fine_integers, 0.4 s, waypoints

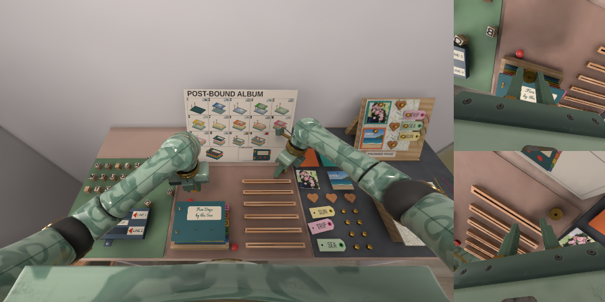R 464 -205 841, -13 19 -97, 66 -71 -23, 37. L 363 108 912, 0 1 -100, 9 -100 -1, 22. Base. Head 0 54. Camera 108 0 1472, 58 0 -81, 0 -100 0
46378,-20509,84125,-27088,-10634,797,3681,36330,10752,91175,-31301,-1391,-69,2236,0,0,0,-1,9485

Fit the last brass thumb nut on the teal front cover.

49306,-23244,83766,-28897,-12016,135,3681,27693,13784,92293,-31158,-3393,67,0,-2,0,0,25,9474
